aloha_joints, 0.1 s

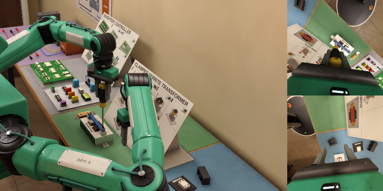R joints 107 68 -86 125 -73 102 -22, 438 -313 181, 0 1 -100, 99 -16 -1, 60. L joints 106 10 -83 97 108 -97 -71, 480 -66 220, 0 -1 -100, -34 94 -1, 31. Torso joints 498. Camera -213 -1099 922, 57 66 -49, 77 -63 6
[1.859, 0.181, -1.442, 1.692, 1.878, -1.700, -1.238, 0.29, 1.860, 1.185, -1.499, 2.178, -1.276, 1.774, -0.384, 0.55, 0.498]

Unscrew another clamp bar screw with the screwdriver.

[1.903, 0.176, -1.498, 1.683, 1.914, -1.659, -0.704, 0.00, 1.859, 1.186, -1.499, 2.177, -1.276, 1.773, -0.386, 0.55, 0.498]
